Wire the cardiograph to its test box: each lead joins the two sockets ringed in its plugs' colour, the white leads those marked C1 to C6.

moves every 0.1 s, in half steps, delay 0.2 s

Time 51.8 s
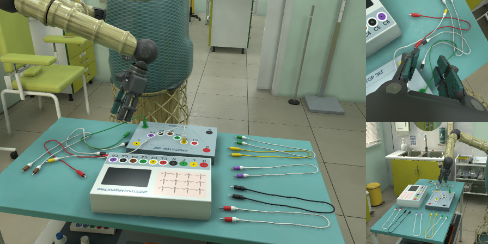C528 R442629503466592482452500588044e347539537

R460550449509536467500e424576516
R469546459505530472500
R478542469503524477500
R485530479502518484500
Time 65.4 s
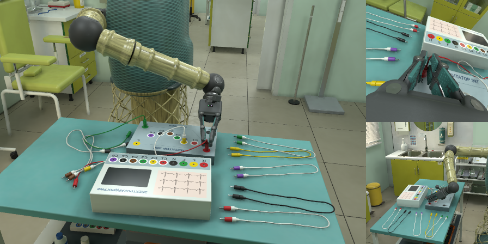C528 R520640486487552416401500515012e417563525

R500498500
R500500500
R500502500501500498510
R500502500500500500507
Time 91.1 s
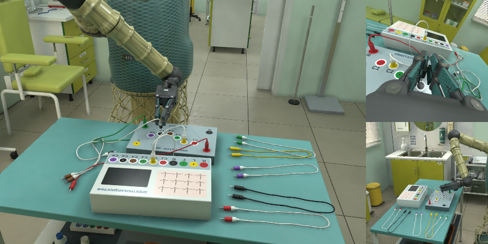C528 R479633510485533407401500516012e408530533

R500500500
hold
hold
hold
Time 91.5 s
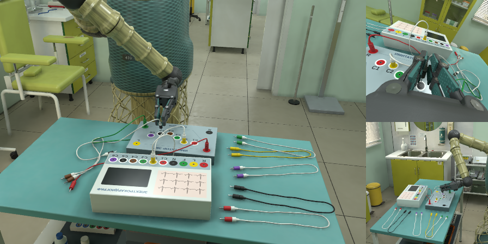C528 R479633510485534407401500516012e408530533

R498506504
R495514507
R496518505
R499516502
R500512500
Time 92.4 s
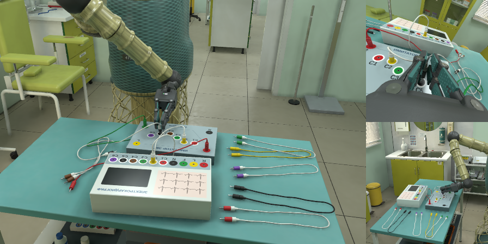C528 R478638510485533407401500516012e408534531

R499508497e483528489
R499506497e490518494
R501506498
R501506503
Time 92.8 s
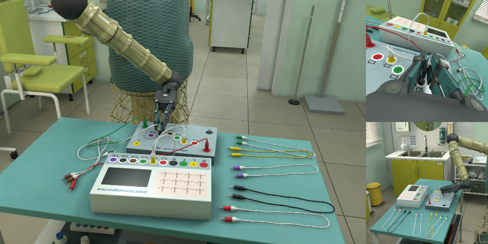C528 R478639510485534407401500516012e405539529

R500506504
R501506507507500499500
R502504512514500497500
R503502514519498497500
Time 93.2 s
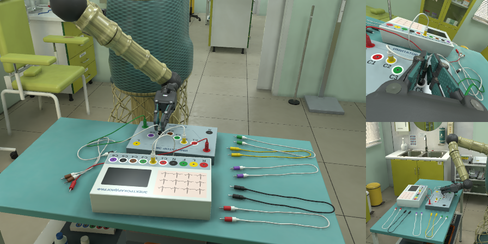C528 R478639510485533407401500516012e404539529

R503502514520498498500
R503502514522500498500
R503504514520500498500
R504504512516500498500
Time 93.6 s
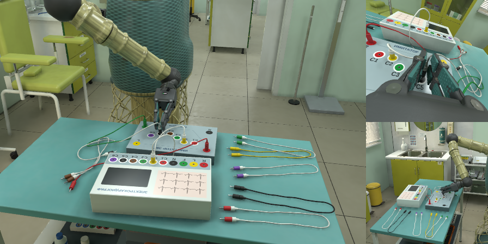C528 R478638512486545412401500516013e398539528

R503504510512500498500
hold
R501502507505498498500
hold
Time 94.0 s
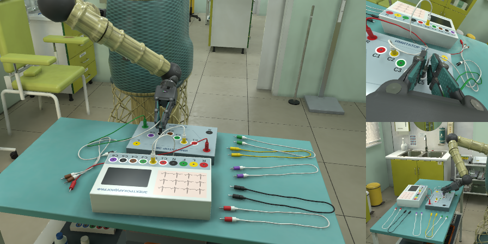C528 R479639513486551415401500516012e395539528

hold
R501506503
R500508500
R499510497
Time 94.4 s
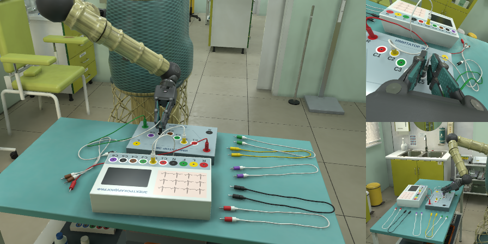C528 R479639513487552416401500516012e394539528

R499514497
R501516498
R501518498
R499516497
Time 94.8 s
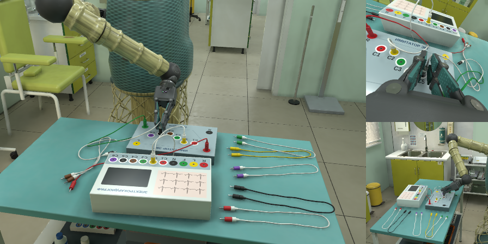C528 R479640513487553416401501516012e394540528

hold
R499514497
hold
hold
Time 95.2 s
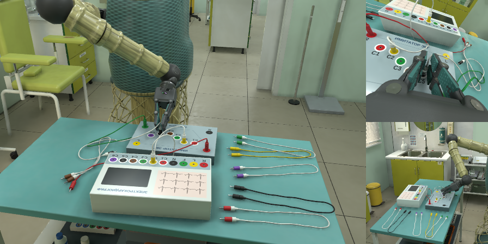C528 R479641513487552416401500515012e394541528

R501508498
R501502498
R500500500
R500498500
R500500500
R500502500500500500510
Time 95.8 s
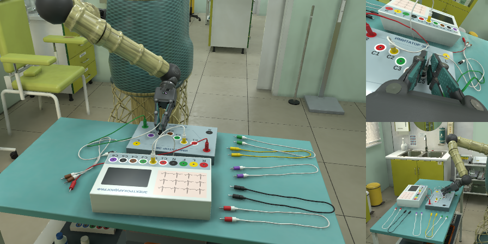C528 R479641513487553416401500515012e394541528

R500502500500500500507
hold
hold
R499498502
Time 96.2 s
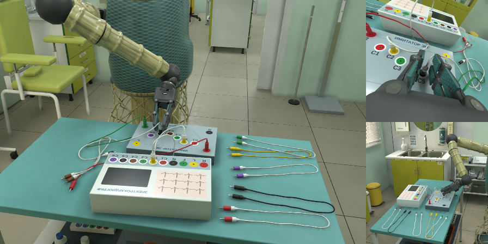C528 R478641513487553416401500515019e394541528

R501490507e507488505
R502480516
R504464528
R502454531502504501500
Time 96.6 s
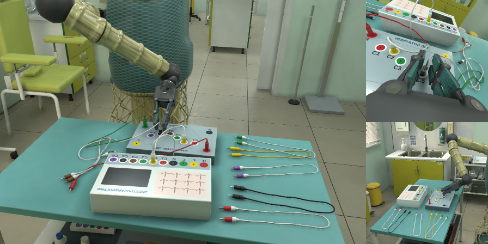C528 R479638515487553416401500515019e394539528

R496444520509510499500
R487444505516518498509
R471458486519522495500
R455480473523524492500
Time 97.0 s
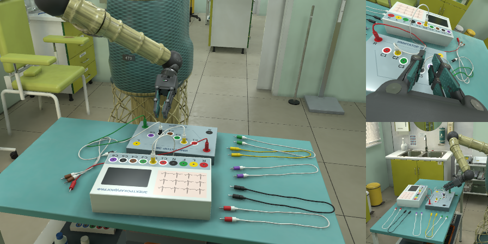C528 R478628519482558421403500522024e390534530

R437496459525528491500
R425506452528532490500
R416510446530536484500
R412512445531538482500
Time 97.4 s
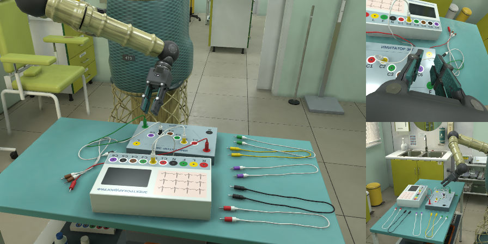C528 R465626511472573438409500542028e372537531

R412520445532538481500
R418532447531538478500
R424544449528538475500
R432552455523536475500
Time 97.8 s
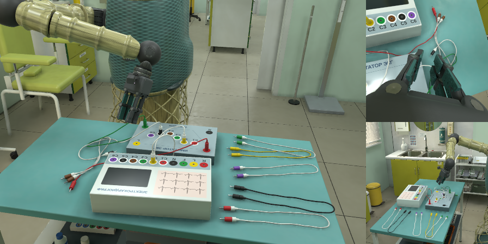C528 R446630499470590467425500566028e348548534

R447552465518530477500
R462546476514524482500
R476532484509516489500
R485520489505510493500
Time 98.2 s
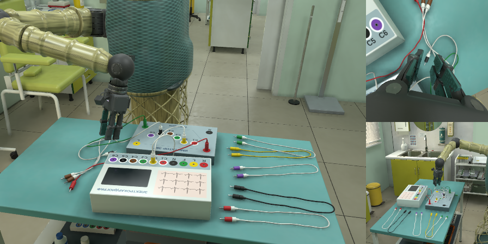C528 R434641491481597487442500582028e334561537

R493510495502506496500
hold
hold
hold
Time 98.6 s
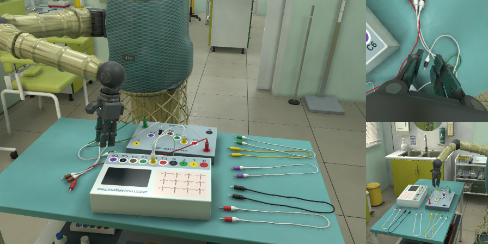C528 R432644490484598490447500585028e332564538

hold
R497510501497500503489
R495524502496498505500e503510497
R493534501495498507500e502520496
R491538501497500507500e504518495
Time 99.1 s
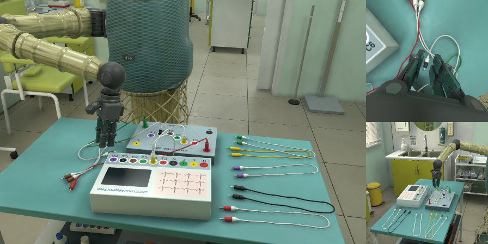C528 R431647490482598488446500584017e332565538

R491536501
R494530498
R494526498
R494522498
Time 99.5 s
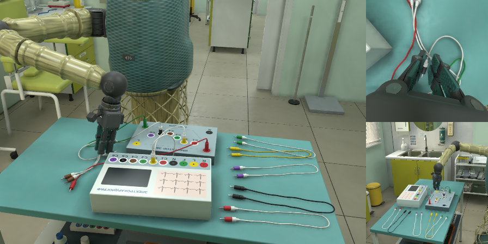C528 R429654490479597487446500584017e333569537

R498512499
R500504500
R500504500498500499491
R500504500500500500491
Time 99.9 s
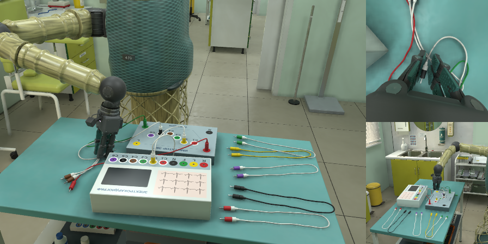C528 R429657490479597487446500584017e332570537

R501504498499500502493
R501504498499500502494
R501504498500500500494
hold
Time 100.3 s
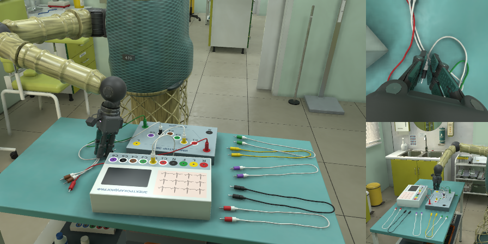C528 R429657490478597486446500584012e333570537

hold
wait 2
R501492498
R501476498497498501500
R505456493494494508500
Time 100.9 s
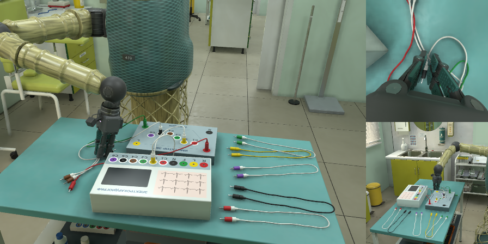C528 R429657489479597487446500584012e332569537

R510442487489490517500
R518432477480484528500
R522426468472478536500
R527426459467476538500e580424483
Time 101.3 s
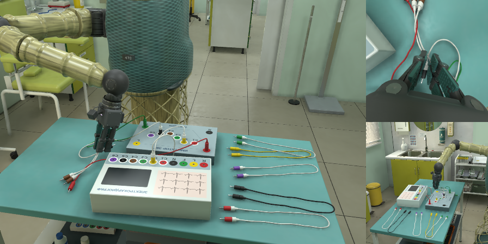C528 R431645486469592476440500580012e339559535

R533430451464474539500
R538440444460474540500
R543446438459476537500
R544456436458476535500
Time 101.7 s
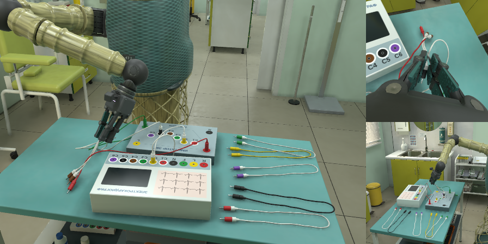C528 R436632477454574451428500569012e357543532

R540466439459478531500
R537480446464480524500
R532494453471482518500
R530510458479488513500
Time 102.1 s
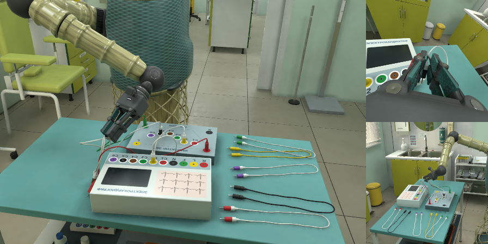C528 R445623464449544426417500556012e376536531

R527522461489494506500
R520526473495496502500
R507522488
R501514498
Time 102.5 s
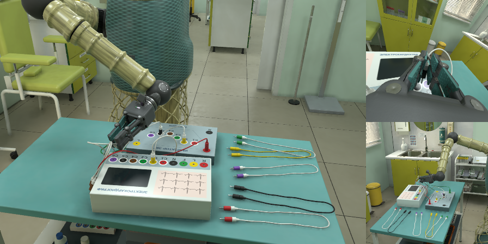C528 R451626455452529417414499550012e385540528

hold
hold
hold
hold
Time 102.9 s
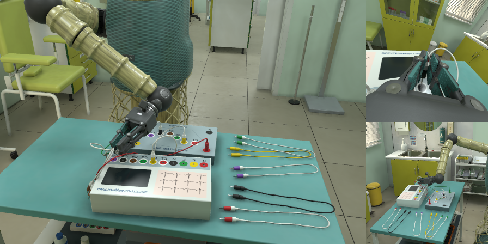C528 R451628454452529417413500550012e385541528

hold
hold
hold
hold
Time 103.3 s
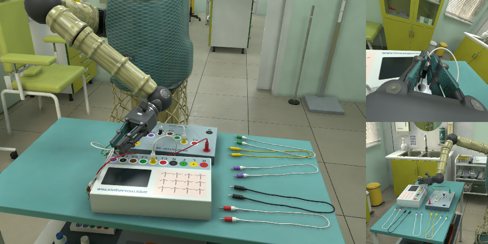C528 R451628455452529417413500550012e385541528

hold
hold
R500488500
R500474500
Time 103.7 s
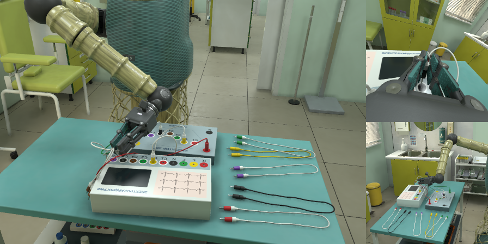C528 R451628455452529417413500550012e385541528

R498460499
R498450499
R503444497500496500500
R510450496500490500500
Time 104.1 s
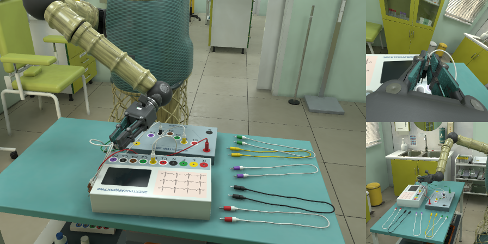C528 R451620454452529417413500550012e383536530

R523464492500480500500
R534480490498474499500
R539492488498470499500e493482508
R542496487500468500500
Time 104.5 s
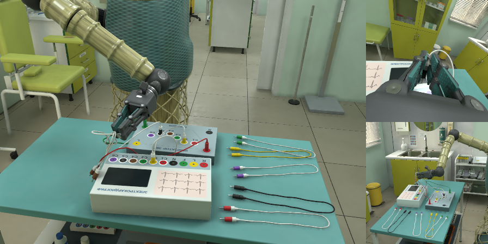C528 R456612453463529412408500538012e380530532

R541496489500468500500
R537498489500468500500
R527500492500476500500
R518500494500484500500
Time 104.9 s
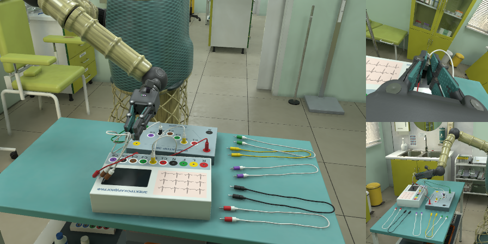C528 R465611450485529406401500516012e378528533

R510500497
hold
hold
hold
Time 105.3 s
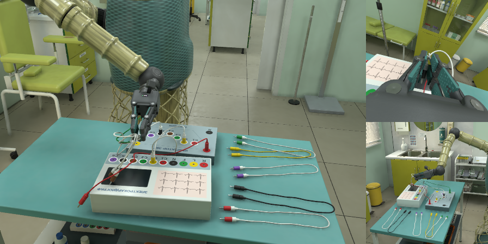C528 R467612449491529405400500509012e376528533

R504510502
R505522504
R507532505
R504536506
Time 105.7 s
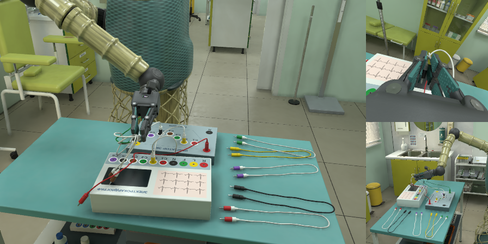C528 R468614450491529405400500509012e377530533

R493536508500504500500
R479532509498510499500
R468522509498514499500
R465516507497514501500e501504498
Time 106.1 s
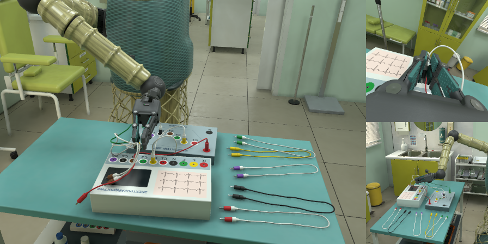C528 R465622451487528405401500514012e378535531

R462514508499512502500
R464514509500510500500
R467514506500506500500
R472514506
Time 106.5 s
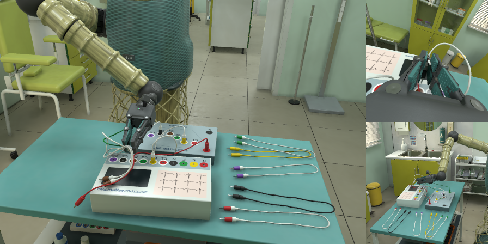C528 R458625453480528406402500521012e377536530

R476514505500502500500
R481510505
R490506504
hold
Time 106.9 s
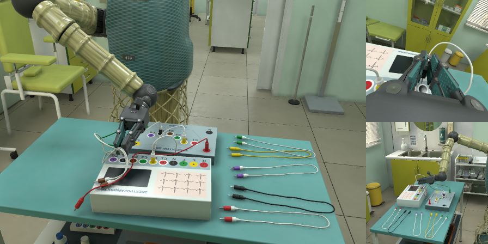C528 R453628454478528406403500523012e373537530

hold
hold
hold
R500498500
